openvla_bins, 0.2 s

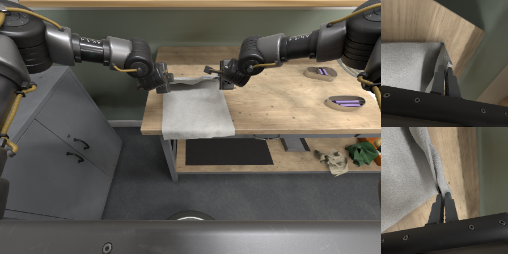R 137 -230 708, -8 -26 96, -4 -96 -26, 5. L -104 -214 697, 9 -26 96, -11 -96 -25, 5. Base. Head 0 54. Camera 675, 0 -58 -81

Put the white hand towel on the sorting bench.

128 143 126 125 129 127 8 128 145 124 124 127 127 0 128 128 128 128 128
